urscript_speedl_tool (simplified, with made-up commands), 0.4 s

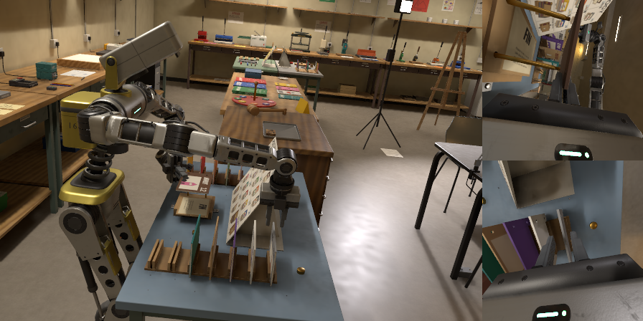R 160 589 1091, 0 99 17, 100 0 -3, 30. L -154 616 1429, 50 0 -87, 0 -100 0, 5. Base. Camera 742, 3 35 94, 100 -10 0

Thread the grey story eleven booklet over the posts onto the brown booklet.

right: speedl(in_tool([-0.005, 0.000, 0.028, 0.00, 0.00, 0.00]), a=5)
right: rq_move(184)
left: speedl(in_tool([0.003, -0.007, 0.002, 0.00, 0.00, 0.00]), a=5)
left: rq_move(254)
set_base([0.000, 0.000, 0.000])
